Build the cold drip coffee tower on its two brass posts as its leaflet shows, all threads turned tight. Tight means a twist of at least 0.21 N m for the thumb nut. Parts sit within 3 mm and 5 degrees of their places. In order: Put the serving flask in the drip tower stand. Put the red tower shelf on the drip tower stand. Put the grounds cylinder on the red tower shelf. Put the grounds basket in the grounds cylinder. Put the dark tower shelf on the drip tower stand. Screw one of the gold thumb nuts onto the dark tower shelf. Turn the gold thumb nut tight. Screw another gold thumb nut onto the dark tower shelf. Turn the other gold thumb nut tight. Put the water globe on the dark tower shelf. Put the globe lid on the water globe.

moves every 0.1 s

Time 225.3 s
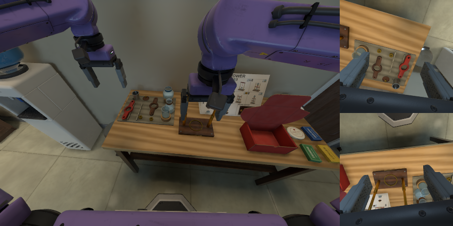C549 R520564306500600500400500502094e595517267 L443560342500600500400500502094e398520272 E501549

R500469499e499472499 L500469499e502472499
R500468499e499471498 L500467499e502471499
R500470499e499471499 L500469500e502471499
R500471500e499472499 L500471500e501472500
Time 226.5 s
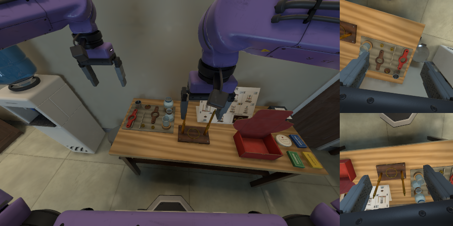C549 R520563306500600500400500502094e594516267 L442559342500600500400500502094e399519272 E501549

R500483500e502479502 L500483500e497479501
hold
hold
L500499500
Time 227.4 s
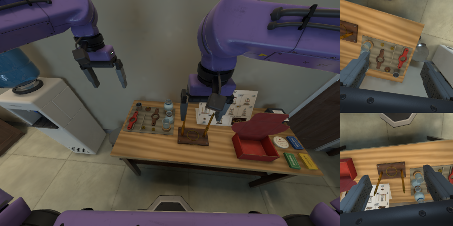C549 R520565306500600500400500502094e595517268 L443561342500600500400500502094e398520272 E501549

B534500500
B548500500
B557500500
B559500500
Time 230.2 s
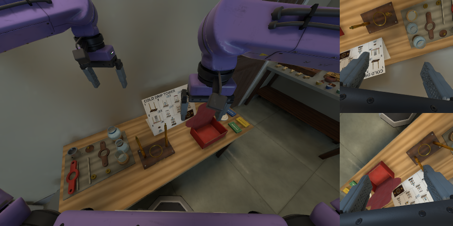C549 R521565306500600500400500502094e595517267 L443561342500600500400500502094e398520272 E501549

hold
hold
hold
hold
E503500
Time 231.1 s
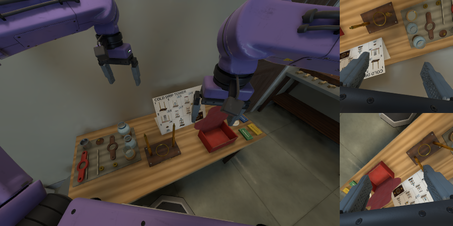C549 R532565302500600500402500517094e599517252 L460561349500600500402500518094e405520287 E510548

E625498
E618498
E592499
E556499
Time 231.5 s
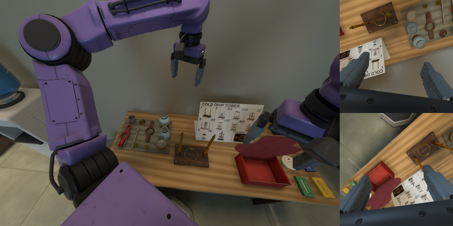C548 R560565277500600500421500561094e596517202 L519561352500600500421500562094e442520323 E538548

hold
hold
hold
hold
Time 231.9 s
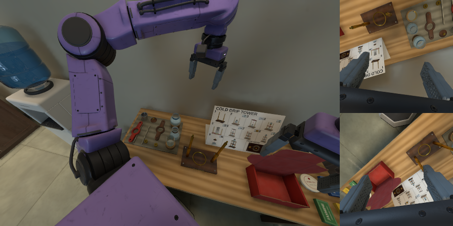C548 R564565271500600500427500569094e593517193 L530561350500600500427500569094e450520328 E543548

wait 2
R500509493 L497513502500498500500
R501518485 L493527504500495500500
R502531475 L489545508500490500500
R502538468e517519473 L485556511500486500488e481519514
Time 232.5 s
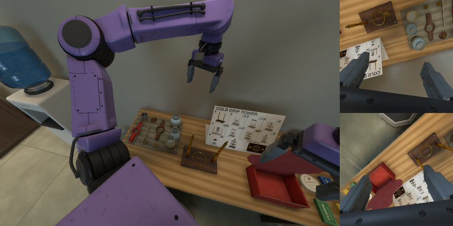C548 R564570267500600500427500569094e595519189 L529568351500600500424500565094e448522330 E543548

R502544463e519524470 L483562512500482500500e480522516
R502546461e519527469 L481565513500480500485e480524516
R502545462e516528470 L480565514500478500500e481523514
R502542465 L478565515500478500500e482523512
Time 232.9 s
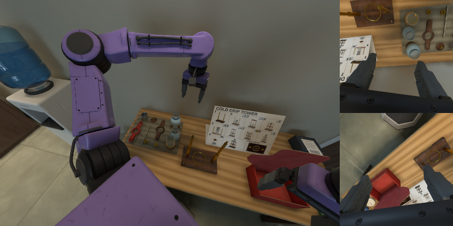C548 R565583257500600500427500569094e601527179 L524586355500600500413500550071e442529335 E543548

R502535471 L477565515500479500500e483524511
R501526478 L477565516500482500500e484524511
R501516487 L477565516500486499500e486526511
R500507494 L478565516500491500500e488526511
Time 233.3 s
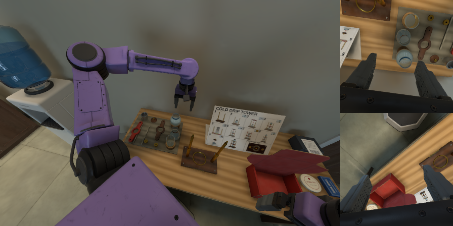C548 R566594247500600500427500569094e604534173 L516610361500600500404500527071e437537339 E543548

L479566515e490528511
L480566513500498500500e494528511
L483567511e498527511
L487567509e504525511
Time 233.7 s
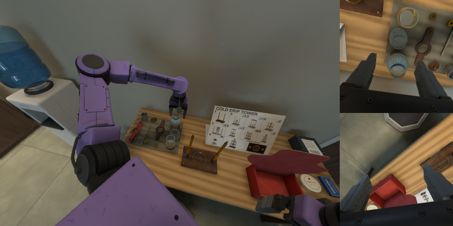C548 R566595247500600500427500569094e604535172 L509632365500600499403500523071e435546342 E543548

L492567506e511524512
L495564503
L498554502
L500541500
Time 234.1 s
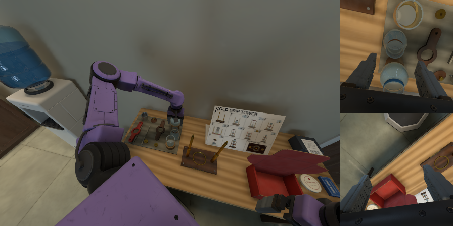C548 R566595247500600500427500569094e604535172 L507653367499600499403500523071e439553346 E543548

L500524500
hold
L500503500
hold
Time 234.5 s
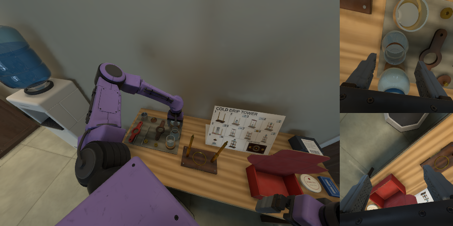C548 R566595247500600500427500569094e604535172 L507659367500600500403500523071e442555347 E543548

hold
hold
L502511499
L503522499
L503529499e514512505
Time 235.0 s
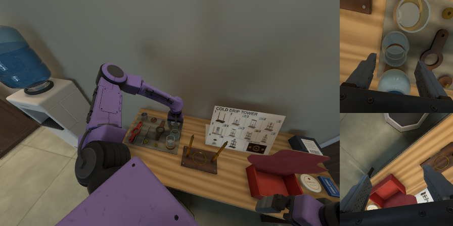C548 R566595247500600500427500569094e604535172 L507662367500600500403500523071e444556348 E543548

L502529500e513514505
L501527500e511514504
L501524499e509511503
L500517499
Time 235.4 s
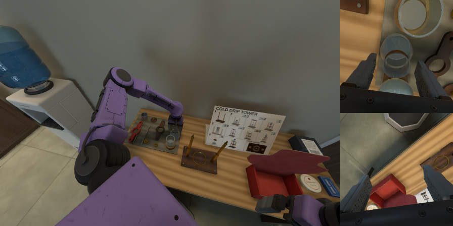C548 R566595247500600500427500569094e604535172 L508671367500600499403500523071e448560349 E543548

hold
hold
hold
hold
L500500500501500500469
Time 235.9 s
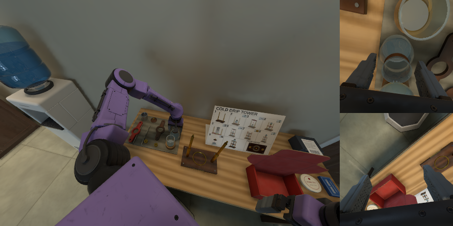C548 R566595247500600500427500569094e604535172 L508674366500600500403500523071e449561349 E543548

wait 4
L500500500500500500493
hold
hold
L500487500
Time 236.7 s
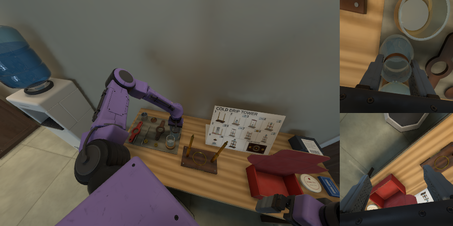C548 R566595247500600500427500569094e604535172 L508674366500600500403500523046e449561349 E543548

L501473500
L502454500e481482494
R500500499 L504443498
L507435497
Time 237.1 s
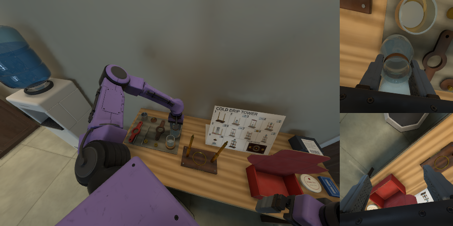C548 R566595247500600500427500569094e604535172 L508662366500600501403500523046e444556347 E543548

L510433495
L515433493e491475490
L519435490
L526439486
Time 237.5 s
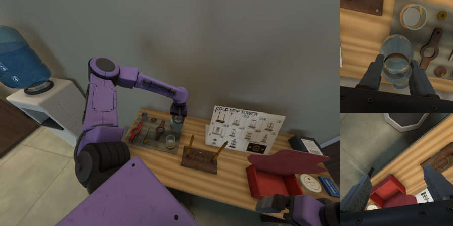C548 R566595246500600500427500569094e604535172 L512641365500600501403500523046e440548344 E543548

L532442483
L539450477e526473493
L545456472e533475493
L549467466e539478493
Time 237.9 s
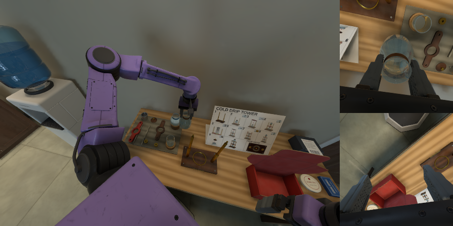C548 R566595247500600500427500569094e604535172 L522625359500600501403500523046e447539342 E543548

L550475461e543480491
L548485455
L545491451
L538498445e540488487
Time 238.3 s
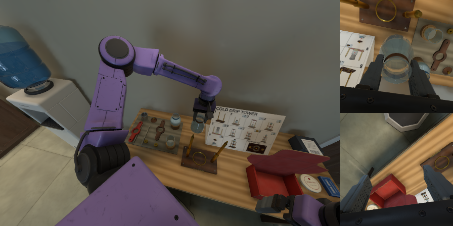C548 R566595246500600500427500569094e604535172 L539617344499600501403499523046e461532338 E543548

L531503443
L519509447499500499500
L508514457
L501520472
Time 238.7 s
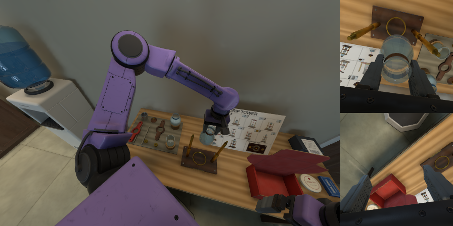C548 R566595247500600500427500569094e604535172 L547619327500600501403500523046e471529334 E543548

L498522485
L498518495
hold
L500503500
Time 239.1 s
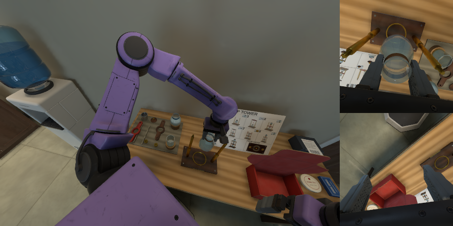C548 R566595246500600500427500569094e604535172 L547625323500600500403500523046e474530334 E543548

hold
hold
L500511499e504507504
L500525498e510512506
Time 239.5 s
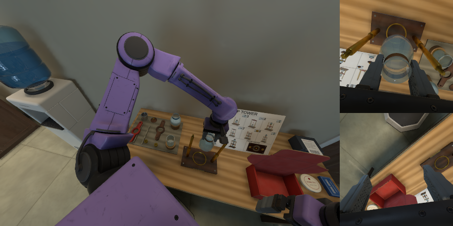C548 R566595247500600500427500569094e604535172 L547626323500600500403500523046e474530334 E543548

L500541497e517518507
L500550497e521521506
L500556497e523525506
L500558498e525528505
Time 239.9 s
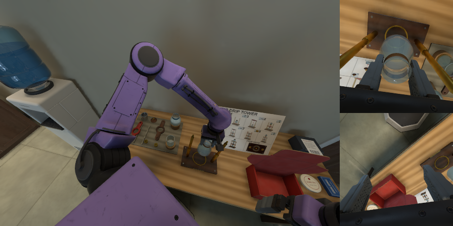C548 R566595246500600500427500569094e604535172 L547639322500600500403500523046e481537336 E543548

L500559499e525530504
L499558500e524531503
L499553500e522531502
L499546500e519528501
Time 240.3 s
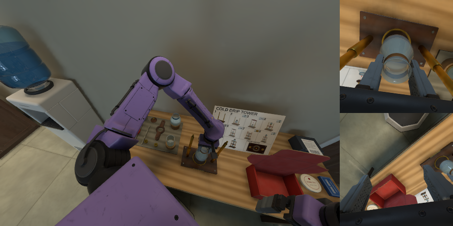C548 R566595246500600500427500569094e604535172 L547660322500600500403500523046e489547337 E543548

L500534500e513521501
L499523500
L500515500
L500511500
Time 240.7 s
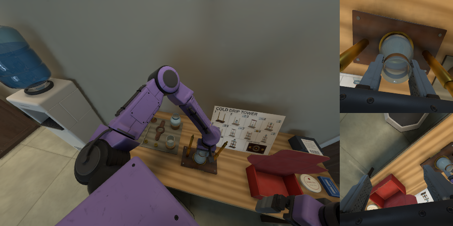C548 R566595247500600500427500569094e604535172 L547670322500600500403500523046e492553338 E543548

L500507500
hold
hold
hold
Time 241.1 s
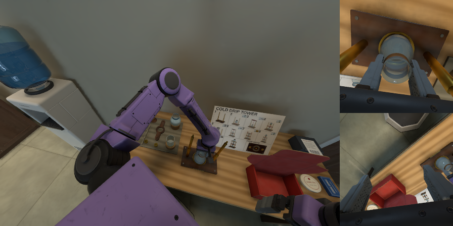C548 R566595246500600500427500569094e604535172 L547672322500600500403500523046e493554337 E543548

L500500500500500500518
hold
hold
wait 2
L499500500
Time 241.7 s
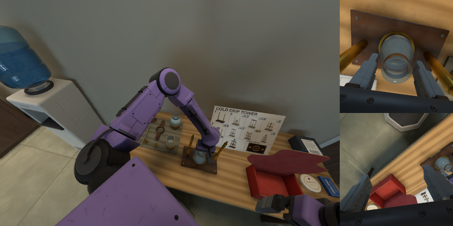C548 R566595247500600500427500569094e604535172 L547672322500600500403500523064e493554337 E543548

hold
hold
L500486500
L500470500
L501450500e480470500
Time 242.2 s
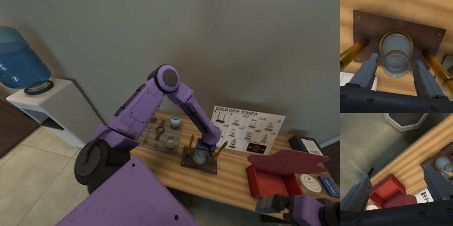C548 R566595246500600500427500569094e604535172 L547666322501600500403500523064e492552337 E543548

L500438500e474465499
L500431500e470464498
L500428500e470463495
L500427499e470465493
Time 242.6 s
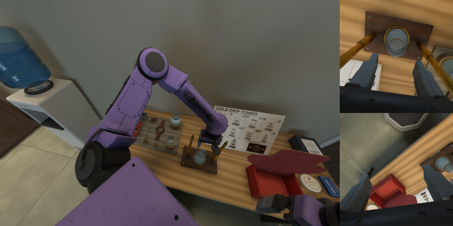C548 R566595247500600500427500569094e604535172 L547644322501600500403501523064e483540337 E543548

L500427500e471468491
L496429502500499501500e469471491
L491434506499497501500e467475492
L479448513499493501500e462481496
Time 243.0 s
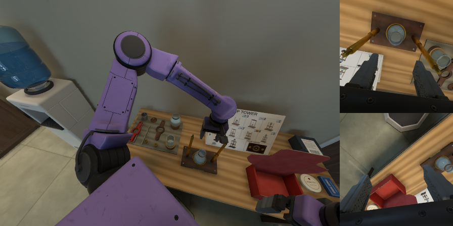C548 R566595247500600500427500569094e604535172 L546621323501600500402501521064e472529334 E543548

L468463521498490501500e455489500
L454482528498486501500e448497504
L445496533497483501500e442504505
L439508534497481501500e439511505
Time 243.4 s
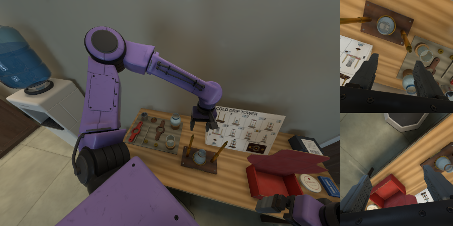C548 R566595247500600500427500569094e604535172 L534615331501600499400501508064e456527335 E543548

L437515533496479501500e438517504
L436520531496478500500e438522501
L437522530496477500487e438526498
L437524529497476500500e438530494
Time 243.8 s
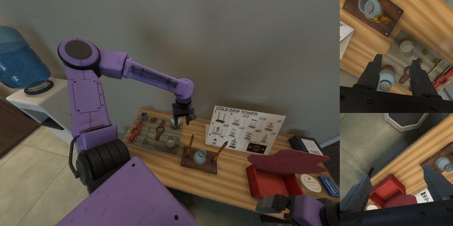C548 R566595247500600500427500569094e604535172 L513620342502600494401501484051e435533335 E543548

L440525527497476500488e441534491
L451521521497480500500e454529491
L466516513497486501500e464533495
L477510507498491501500e466565501
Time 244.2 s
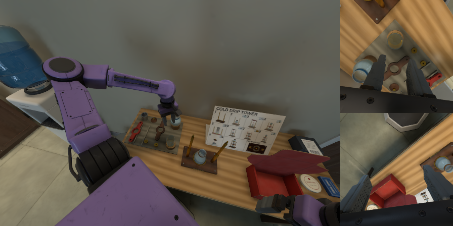C548 R566595247500600500427500569094e605535172 L496627350505599491408501461039e418544333 E543548

L482509507499493501500e465596501
L483508508500493500500e472612496
L482509510500492500500e482597489
L480510510500491501487e490574485
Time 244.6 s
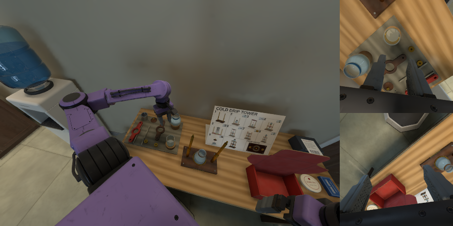C548 R566595246500600500427500569094e604535172 L491629352506599490411501455039e408576332 E543548

L470514513499487500500e487560474
L457520518499482500479e481549464
L444526523498477499500
L436530526498474499500
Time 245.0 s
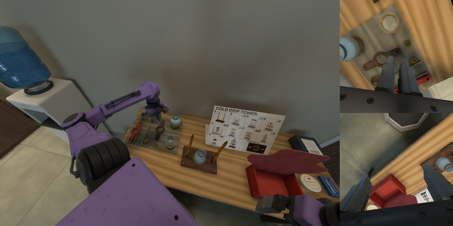C548 R566595247500600500427500569094e604535172 L480634357510599490420502440013e402594322 E543548

L434532527497474499500e486537453
L436533526497475499500e492534457
L438534524498476499500e497530462
L439536523498477499500e500527467
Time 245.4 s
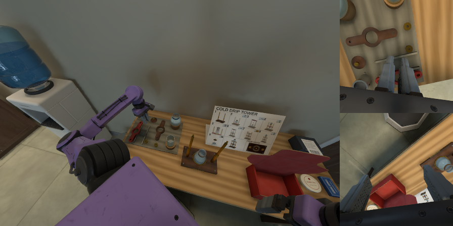C548 R566595247500600500427500569094e604535172 L458646367516598491442502418013e399607307 E543548

L440539522498478499500e501521472
L440542522498480499500e499512479
L443546520499481499500e496503485
L447550519500483499500e495499490
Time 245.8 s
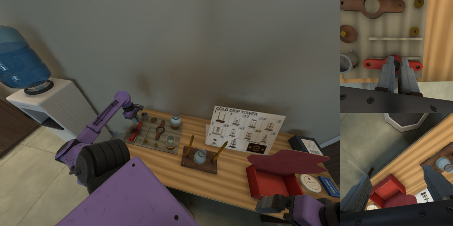C548 R566595246500600500427500569094e604535172 L439659374520598492462501408013e399612300 E543548

L457555515500487500500e497498495
L468559511e501501500
L480555506501497501500e501500503
L489546503
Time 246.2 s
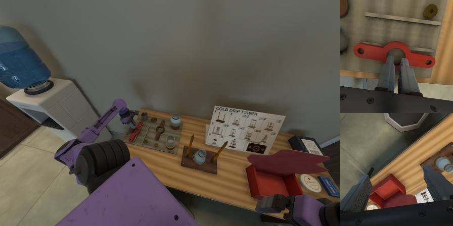C548 R566595246500600500427500569094e604535172 L430677377521598494470500405013e399611300 E543548

L495530501
hold
L499506499
hold
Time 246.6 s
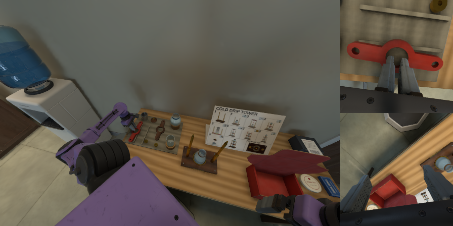C548 R566595247500600500427500569094e604535172 L429682378521598495470501405013e399612300 E543548

hold
hold
L501508499
L503516498e501500502
L504522497500500499500e501498505
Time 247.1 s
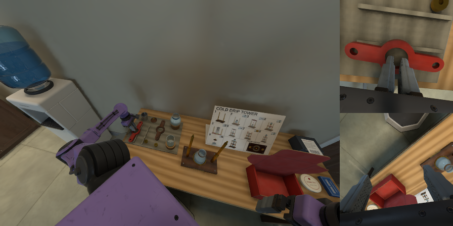C548 R566595247500600500427500569094e604535172 L429685377521598495470501405013e399612300 E543548

L505521498
L503515499
hold
hold
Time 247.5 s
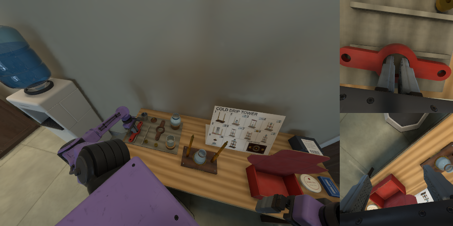C548 R566595246500600500427500569094e604535172 L430691377521598495470501405013e400612301 E543548

hold
hold
L500500500500500500510
hold
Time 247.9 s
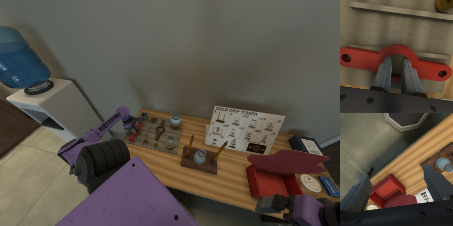C548 R566595247500600500427500569094e604535172 L430691377521598495470501405021e400612301 E543548

hold
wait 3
L500486500
L500471500e491488497
L502452499e486482496
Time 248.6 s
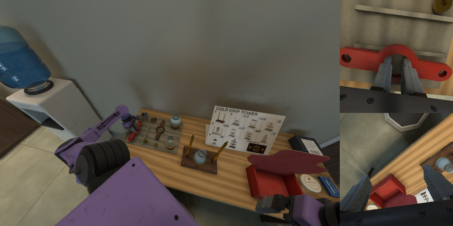C548 R566595246500600500427500569094e604535172 L430686377521598495470502405021e399611301 E543548

L506441497e486480495
L515435494500502501500e486478497
L525435491500505501500e488478500
L534440486500510502500e491478505
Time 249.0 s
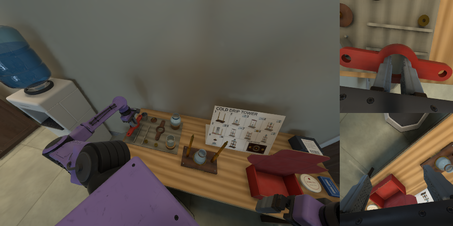C548 R566595247500600500427500569094e604535172 L435665375520598495468502405021e394604299 E543548

L541445483500515502500e494479510
L546449480500519502500e497479515
L549453478500521502500e500480520
L552456477500522503500e502478525
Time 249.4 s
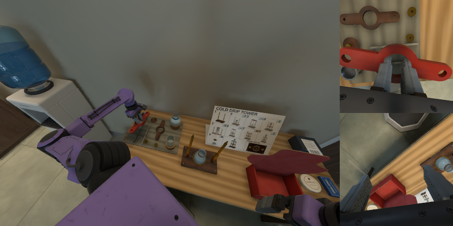C548 R566595247500600500427500569094e604535172 L450648368516598492449502414021e392597303 E543548

L554458476501523503500e506477530
L556461476501525503500e508475534
L556463475502526502500e514473538
L557466474502527502500e518470541
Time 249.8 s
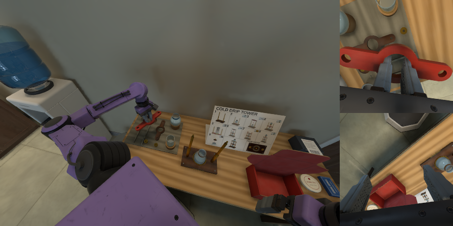C548 R566595246500600500427500569094e604535172 L468636361510599491427501431020e395589313 E543548

L558467473502527502500e523467543
L559469473502527502500
L559471473503528502500
L560473473503528502500
